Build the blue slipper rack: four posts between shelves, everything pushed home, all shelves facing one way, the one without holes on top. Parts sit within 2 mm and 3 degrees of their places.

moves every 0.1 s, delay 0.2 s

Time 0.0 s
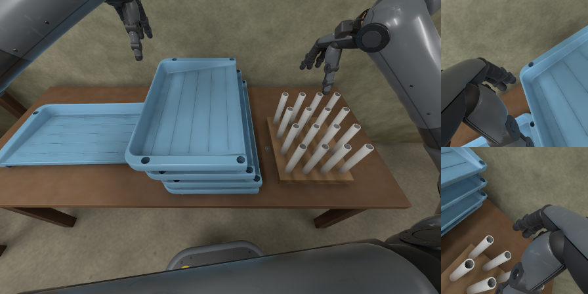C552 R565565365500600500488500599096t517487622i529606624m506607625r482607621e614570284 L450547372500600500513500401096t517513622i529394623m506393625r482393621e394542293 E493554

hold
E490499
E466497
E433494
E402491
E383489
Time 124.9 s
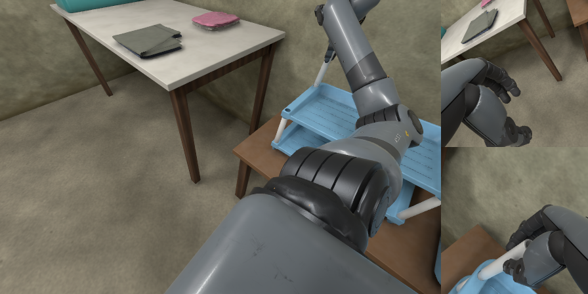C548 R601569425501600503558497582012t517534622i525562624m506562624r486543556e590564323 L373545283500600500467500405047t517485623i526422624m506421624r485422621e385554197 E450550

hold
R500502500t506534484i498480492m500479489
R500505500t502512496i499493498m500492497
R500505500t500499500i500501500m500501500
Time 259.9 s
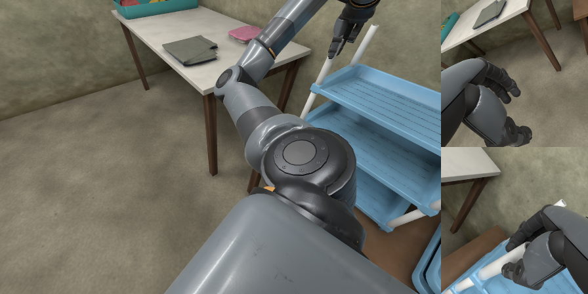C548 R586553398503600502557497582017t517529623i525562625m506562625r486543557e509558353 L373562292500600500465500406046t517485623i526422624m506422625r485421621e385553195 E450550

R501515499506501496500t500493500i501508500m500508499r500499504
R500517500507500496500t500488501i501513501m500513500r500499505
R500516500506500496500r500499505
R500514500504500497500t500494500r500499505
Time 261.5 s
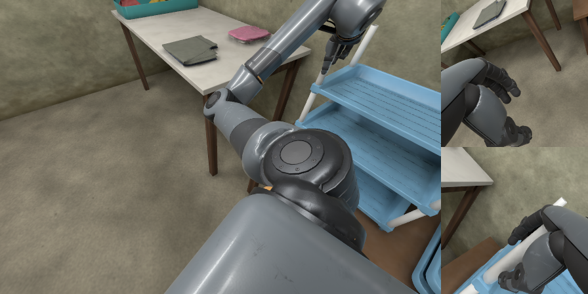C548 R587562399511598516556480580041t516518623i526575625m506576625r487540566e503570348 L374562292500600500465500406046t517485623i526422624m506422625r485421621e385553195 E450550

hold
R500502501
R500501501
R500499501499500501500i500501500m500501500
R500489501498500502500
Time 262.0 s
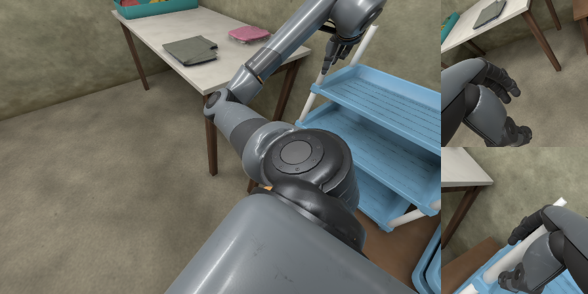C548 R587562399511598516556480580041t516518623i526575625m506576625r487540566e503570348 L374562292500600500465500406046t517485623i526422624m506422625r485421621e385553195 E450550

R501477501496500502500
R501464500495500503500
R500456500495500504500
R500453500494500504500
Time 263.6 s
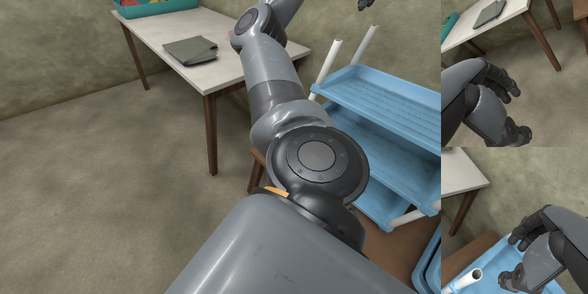C548 R592522398499600499558501581042t516518623i526576625m506576625r487540566e519530355 L374562292500600500465500406046t517485623i526422624m506422625r485421621e385553195 E450550

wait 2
B498500498
B492500493
R501501499 B483500486
B473501478
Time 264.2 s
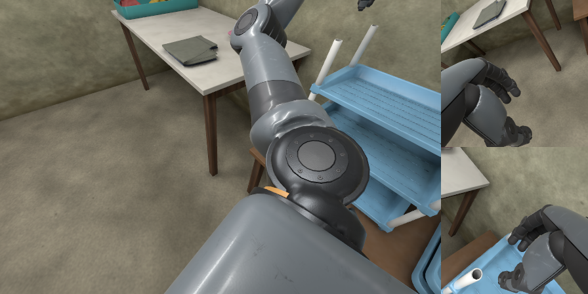C548 R592522398499600499558501581042t516518623i526576625m506576625r487540566e520530354 L374562292500600500465500406046t517485623i526422624m506422625r485421621e386553194 E450550

R505500497 L503498499 B464501471
B457501465
B450502461
L501499499 B444502455
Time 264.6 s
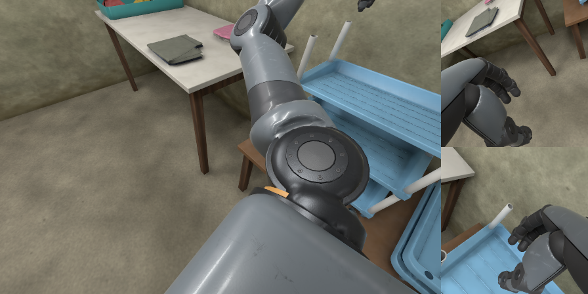C548 R592523398499600499558501581042t516518623i526576625m506576625r487540566e522530353 L374562292500600500464500407046t517485623i526422624m506422625r485421621e386553195 E450550

L502499499 B439503450
B435503447
R502499498 L501499500 B432503445
B430503445
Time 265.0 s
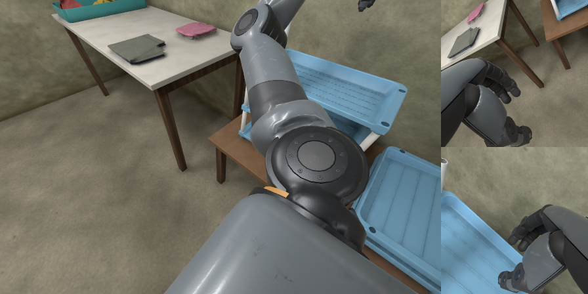C548 R592523398499600499558501581042t516518623i526576625m506576625r487540566e524530352 L374562293500600500465500406046t517485623i526422624m506422625r485421621e387553195 E450550

B430504444
B431504443
B434504447
B437503451
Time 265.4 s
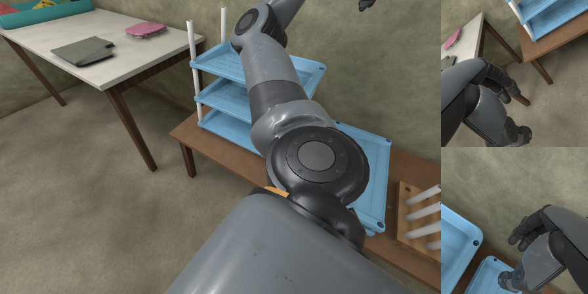C548 R592523398499600499558501581042t516518623i526576625m506576625r487540566e524530352 L374562293500600500465500406046t517485623i526422624m506422625r485421621e387553195 E450550

L498501499 B442503455
B447502459
B454502464
R498500501 B462501470
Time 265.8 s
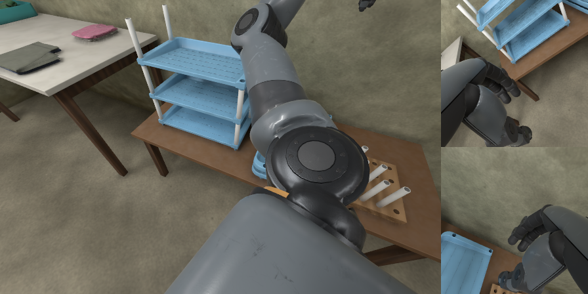C548 R592523398499600499558501581042t516518623i526576625m506576625r487540566e522530353 L374562293500600500465500406046t517485623i526422624m506422625r485421621e386553195 E450550

L498501500 B470501475
R496500502 B479501483
L498501499 B488501490
L498501500
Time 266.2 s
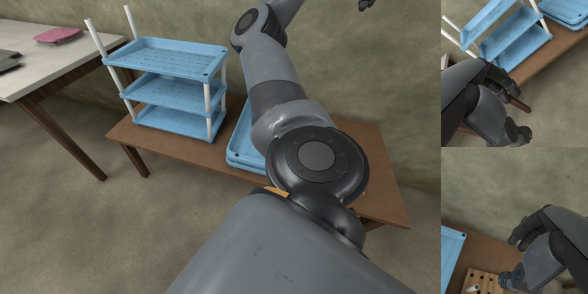C548 R592523398499600500558501581042t516518623i526576625m506576625r487540566e519530354 L373562293500600500465500406046t517485623i526422624m506422625r485421621e385553195 E450550

R497500501
hold
R500500500
hold
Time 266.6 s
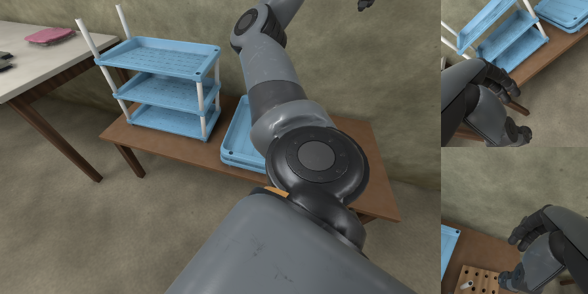C548 R592523398499600499558501581042t516518623i526576625m506576625r487540566e519530355 L373562292500600500465500406046t517485623i526422624m506422625r485421621e385553195 E450550

hold
hold
hold
hold
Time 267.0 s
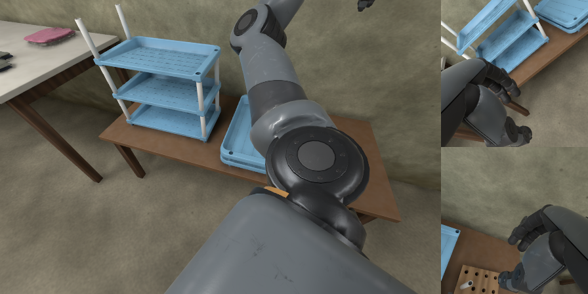C548 R592523398499600499558501581042t516518623i526576625m506576625r487540566e518530355 L373562292500600500465500406046t517485623i526422624m506422625r485421621e385553195 E450550

hold
R514506499 B500500500
R527515499
R532528499
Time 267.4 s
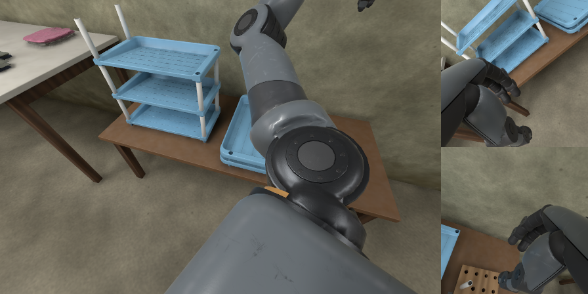C548 R592523398499600499558501581042t516518623i526576625m506576625r487540566e520530355 L373562292500600500465500406046t517485623i526422624m506422625r485421621e385553195 E450550

R530540499
R524547498500501500500
R518550498
R513551499
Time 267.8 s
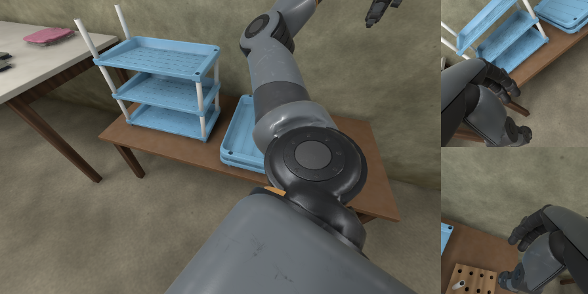C548 R605537398499600499558501581042t516518623i526576625m506576625r487540567e524536356 L373562292500600500465500406046t517485623i526422624m506422625r485421621e385553195 E450550

R511552499
R509553499
R507553499
R506553499e494518499
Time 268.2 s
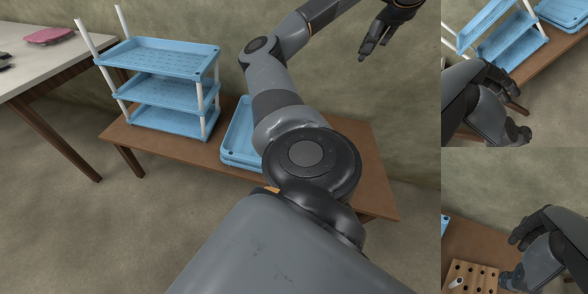C548 R611559397499600500559501581042t516518623i526576625m506576625r487540567e523547357 L373562292500600500465500406046t517485623i526422624m506422625r485421621e385553195 E450550

R505553499
R504552499
R503552499
R503554499
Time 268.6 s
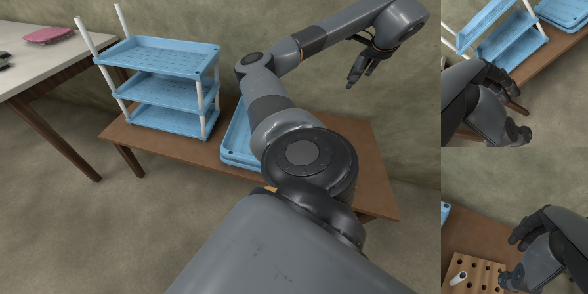C548 R614581397499600500559501581042t516518623i526576625m506576625r487540567e520554356 L374561292500600500465500407046t517485623i526422624m506422625r485421621e385553195 E450550

R502554500
R501553500
R501552499500501499500
R500546499e500517494
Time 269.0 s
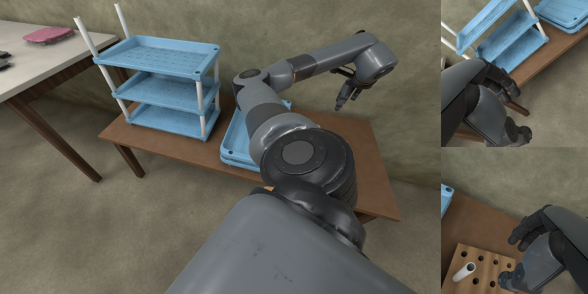C548 R615605397499600500559501581042t516518623i526576625m506576625r487540567e520564354 L373561292500600500465500406046t517485623i526422624m506422625r485421621e385553195 E450550

R500536499e500512495
R500520500500500500500e501505498
Re501502500
hold
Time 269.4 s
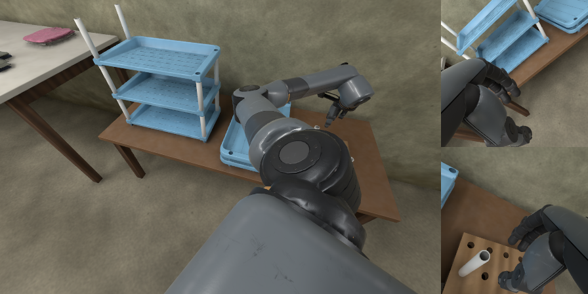C548 R615624397499600500559501581042t516518623i526576625m506576625r487540567e520570352 L373562292500600500465500406046t517485623i526422624m506422625r485421621e385554195 E450550

hold
hold
hold
hold
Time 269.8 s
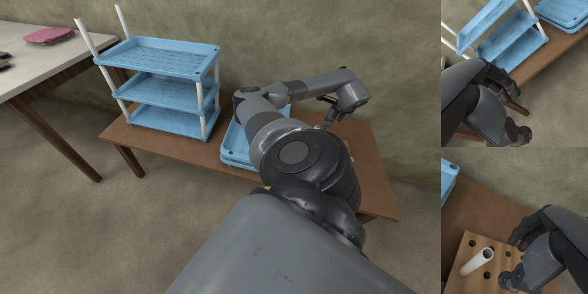C548 R615624397499600500559501581042t516518623i526576625m506576625r487540567e520570352 L373562292500600500465500406046t517485623i526422624m506422625r485421621e385553195 E450550

hold
R499499500
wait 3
R495507506500499500500
R489514511
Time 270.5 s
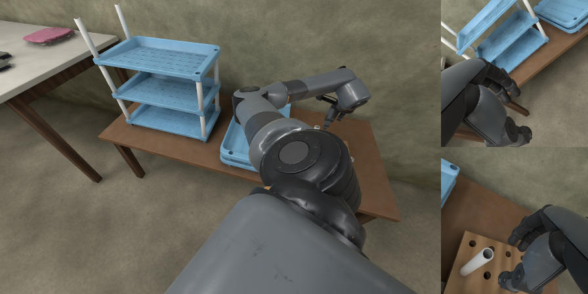C548 R615624397499600500559501580042t516518623i526576625m506576625r487540567e520570352 L373562292500600500465500406046t517485623i526422624m506422625r485421621e385553195 E450550

R488520512500499499500
R491523510
R495526505
R498528501t500503500i500496500m500497500
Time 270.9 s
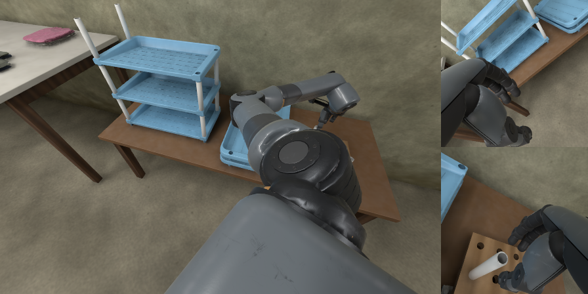C548 R610632401500600499558501581042t516518623i526576625m506576625r487540567e518573351 L374562292500600500465500406046t517485623i526422624m506422625r485421621e385553195 E450550

R500526500t500508500i499490500m500492500
R500523500t500512500i499487499m500488500
R500513500t500511500i499493499m500488500e503503499
R500505499t500506500i499494500m500495500
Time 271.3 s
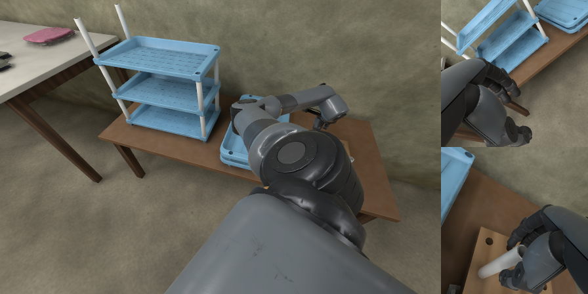C548 R610643402500600500558500581027t516525624i525567625m506569625r487540567e519578349 L373562292500600500465500406046t517485623i526422624m506422625r485421621e385553195 E450550

Ri500496500m500496500
R500499500t501506498i500497499m500496498
Rt503523491i499490496m500488494r500500498
Rt505537483i499484493m500483491r500500497
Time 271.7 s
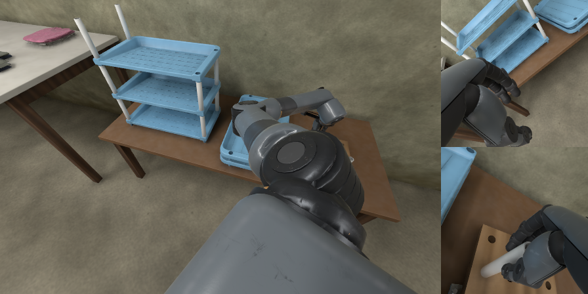C548 R610644402500600500558500581016t517530624i525563625m506562625r487540567e519578349 L373562292500600500465500406046t517485623i526422624m506422625r485421621e385553195 E450550

Rt504534484i499483493
Rt504534484i499482493m500482492r500500497
Rt505533485r500500497
R500498500t505531486i499483494m500483492
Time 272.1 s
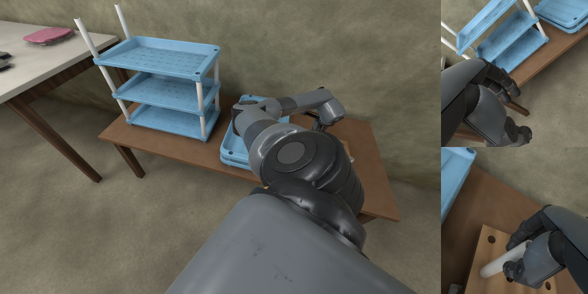C548 R610644402500600500558500581013t516533622i525562624m506562624r487540563e519578349 L373562292500600500465500406046t517485623i526422624m506422625r485421621e385553195 E450550

R500490500t504528488i499485495m500485493r500500497
R500480500t503522492i499488496m500488495
R500470500t502517494i499491497m500490496r500501497
R499463500t503520493i499489496m500489495
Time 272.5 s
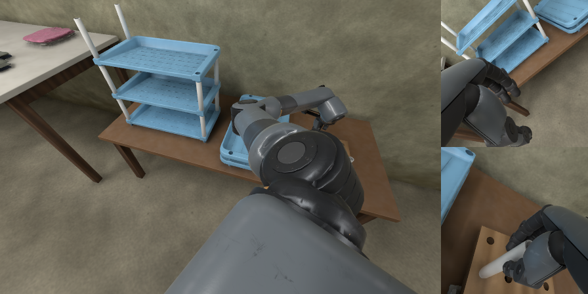C548 R610640402500600500558500581013t516533623i525563624m506562624r487541560e518576349 L373562292500600500465500406046t517485623i526422624m506422625r485421621e385553195 E450550

R500456500t504532486i499483494m500483492e495480507
R500451500t505534484i499482493m500482491r500501499e497476508
R500449500t505535483i498480492m500481491
R500450500r500501499
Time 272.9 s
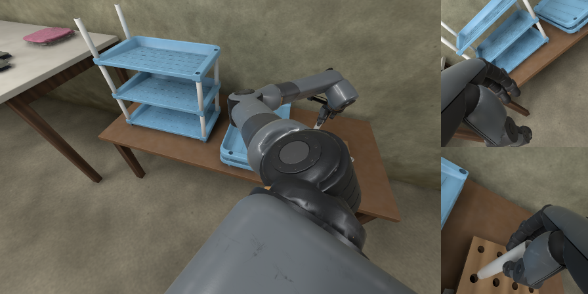C548 R610622402500600500558500581013t516533623i525562624m506561624r487542558e516569352 L373562292500600500465500406046t517485623i526422624m506422625r485421621e385553195 E450550

R501450500t506537482i498479492m500479490
R501450500t506539480i498478491m500478489
R501450501t506539479
R502450501501499500500
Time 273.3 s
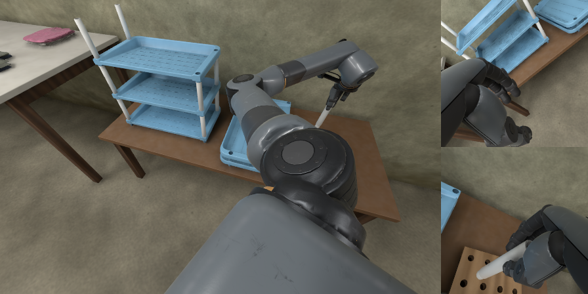C548 R610600402500600499558500581012t516533623i525562624m506561625r486543557e516561354 L373562292500600500465500406046t517485623i526422624m506422625r485421621e385553195 E450550

R501450502
R499450503500498501500e508476504
R496450505e507474503
R494452506500498500500
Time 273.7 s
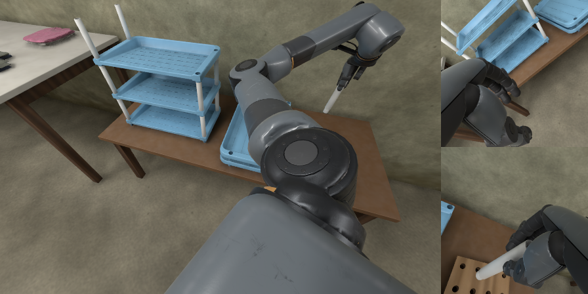C548 R610578403500600500557500582012t516533623i525562624m506561625r486543557e519551356 L373562292500600500465500406046t517485623i526422624m506422625r485421621e385553195 E450550

R490461509
R488473510500498500500
R492486508t507541477i498476489m500477487
hold
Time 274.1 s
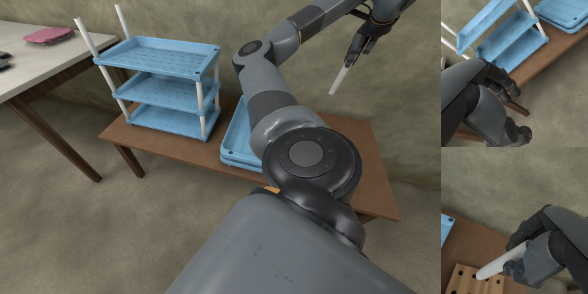C548 R606561406500600500555500584012t516533623i525562624m506561625r486543557e520544356 L373561292500600500465500406046t517485623i526422624m506422625r485421621e385553195 E450550

R500500500
hold
hold
hold
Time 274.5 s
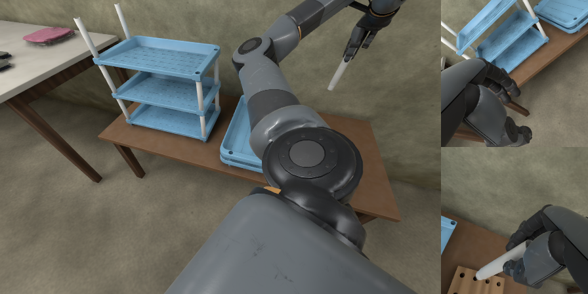C548 R606559407500600500554500584012t516533623i525562624m506561625r486543557e520543356 L373561292500600500465500406046t517485623i526422624m506422625r485421621e385553195 E450550

B503500501
B511500504
B522500507
B534500511
B545501514
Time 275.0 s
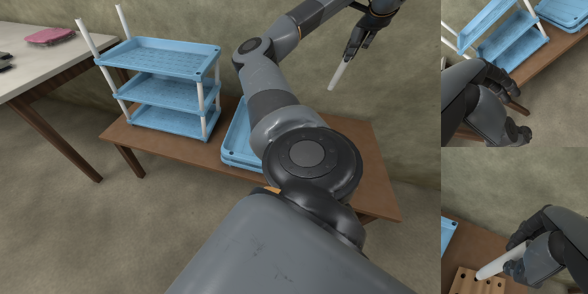C548 R605560407500600500554500584012t516533623i525562624m506561625r486543557e517543358 L373561293500600500465500406046t517485623i526422624m506422625r485421621e383553196 E450550

B553501517
B559501518
B563501519
B565501521
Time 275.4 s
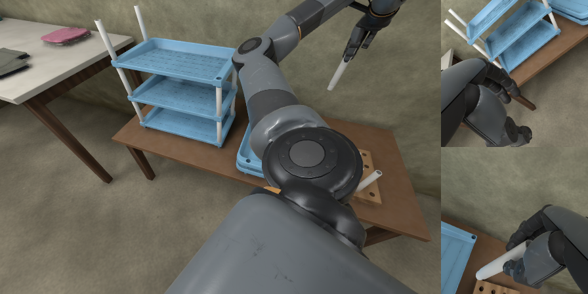C548 R606560407500600500554500584012t516533623i525562624m506561625r486543557e516543359 L373561292500600500465500406046t517485623i526422624m506422625r485421621e382553196 E450550

R499500501 B565501521
L499500499 B562501520
B557501519
R501499498 L501499499 B550501516
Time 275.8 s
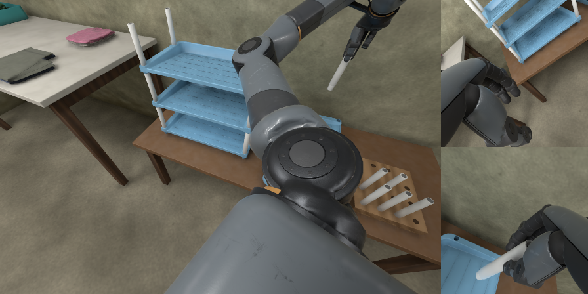C548 R606560407500600500554500584012t516533623i525562624m506561625r486543557e516543358 L373562292500600500465500406046t517485623i526422624m506422625r485421621e383553196 E450550

B541501513
B531500509
B520500505
hold
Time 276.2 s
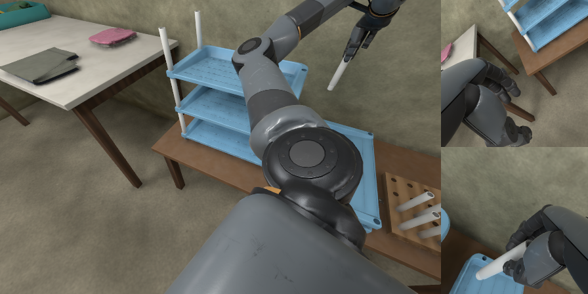C549 R606560407500600499554500584012t516533623i525562624m506561625r486543557e519543357 L374562292500600500465500407046t517485623i526422624m506422625r485421621e384553195 E450550

hold
hold
hold
hold
